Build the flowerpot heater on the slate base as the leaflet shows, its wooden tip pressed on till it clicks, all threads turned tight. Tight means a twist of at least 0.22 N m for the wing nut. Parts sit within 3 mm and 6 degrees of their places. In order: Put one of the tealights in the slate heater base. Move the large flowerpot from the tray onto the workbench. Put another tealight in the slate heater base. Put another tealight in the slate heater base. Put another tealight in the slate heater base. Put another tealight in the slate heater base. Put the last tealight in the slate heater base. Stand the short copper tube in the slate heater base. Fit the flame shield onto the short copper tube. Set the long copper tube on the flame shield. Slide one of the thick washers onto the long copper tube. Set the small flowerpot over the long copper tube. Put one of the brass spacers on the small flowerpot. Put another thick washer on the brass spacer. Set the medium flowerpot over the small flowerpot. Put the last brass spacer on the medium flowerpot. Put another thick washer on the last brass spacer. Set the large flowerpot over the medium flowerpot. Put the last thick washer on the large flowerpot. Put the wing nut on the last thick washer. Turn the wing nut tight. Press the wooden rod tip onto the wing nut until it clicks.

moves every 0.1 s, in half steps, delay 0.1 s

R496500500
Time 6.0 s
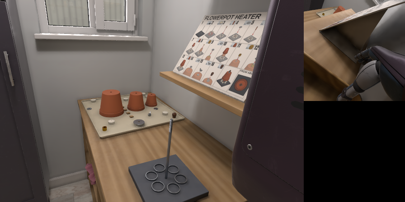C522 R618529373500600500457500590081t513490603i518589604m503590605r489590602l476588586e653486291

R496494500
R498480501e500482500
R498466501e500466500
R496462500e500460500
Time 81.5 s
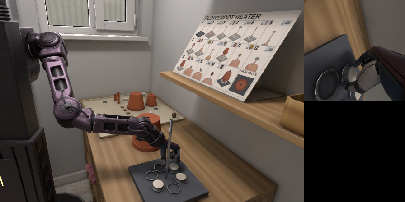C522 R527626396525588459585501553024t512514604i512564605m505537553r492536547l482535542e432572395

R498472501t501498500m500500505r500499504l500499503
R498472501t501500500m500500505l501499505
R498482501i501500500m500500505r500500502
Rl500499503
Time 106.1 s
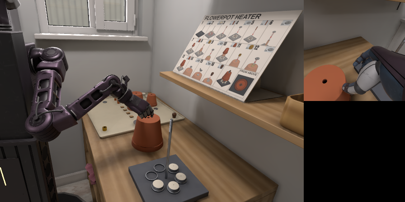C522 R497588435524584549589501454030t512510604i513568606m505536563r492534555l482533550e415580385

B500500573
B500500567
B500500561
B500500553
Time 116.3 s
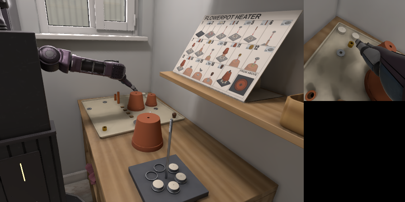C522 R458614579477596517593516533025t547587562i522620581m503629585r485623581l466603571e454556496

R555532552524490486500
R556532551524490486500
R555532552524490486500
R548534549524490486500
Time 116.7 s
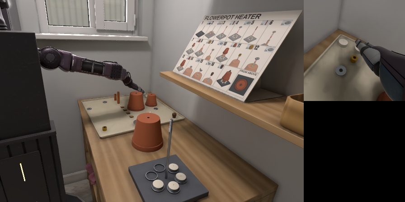C522 R470622591484594531591502542025t547587562i522620581m503629585r485623581l466603571e450559501

R541534544520492486500
R525532527513494490500
R510530513
R502528503503500498500
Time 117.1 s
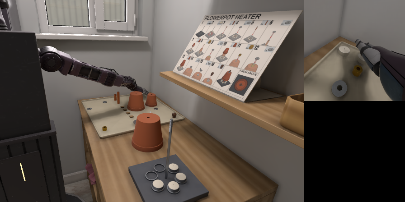C522 R477629599488591540588491547025t547587562i522620581m503629585r485623581l466603571e440570508

R498524501
R496518498
R496512498
Rr500499501e487502510
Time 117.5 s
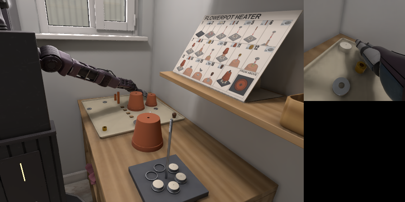C522 R477634599488590541588490547025t547587562i522620581m503629585r485624580l466603571e432572514

R495502496
R498500497500500500500r499498502
hold
Rr499497504
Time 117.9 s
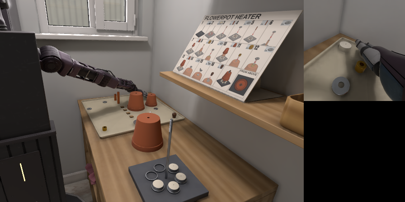C522 R478634599489590542588489547025t547587562i522620581m503629585r486624579l466603571e431572515

R495500496r498496505
R497500495500500500500r498495505
R498502492495496496500r498495505
R500504491491494492500r498495505
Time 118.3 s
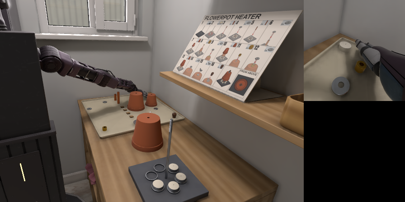C522 R478634599490590542588488547025t547587562i522620581m503629585r486623580l466603571e431572515

R500506488486490487500e493494508
R501506486484486484500e493494508
R505506484481484483500r497495505e492496507
R505508481481486483500e492498507
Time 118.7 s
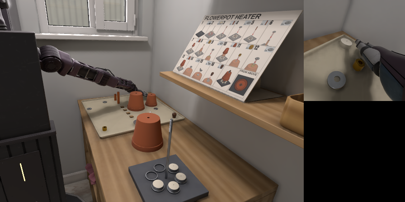C522 R479636597497595532582484556025t547587562i522620581m503629585r486622581l466603571e430572517

R504508482480486481500e494500506
R503508485481486483500m500499501
R501506486486490487500e502504496
R500502488490494494500r498497504e510502490
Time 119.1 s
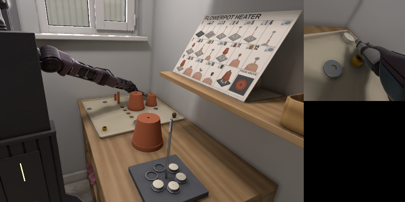C522 R481637594507598520573481566025t547587562i522620581m504630584r485621582l466603571e428572518

R497498486492500502500m500498502e532500475
R489494481492506509500e548496463
R486490476489508513500m500498503
R483488475490510515500r500496504
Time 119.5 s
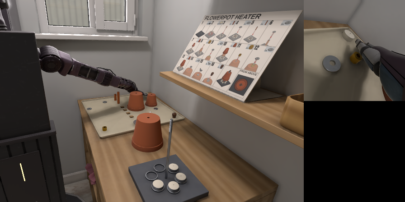C522 R481637592507599514574486566025t547587562i522620581m504630584r484621582l466603571e434571513

R483488475490510515500m499497504r501498502
R484486477490510515500m499497503r502502497
R484486477487510514500r501504496
R485486478487510514500m499496505r501503497
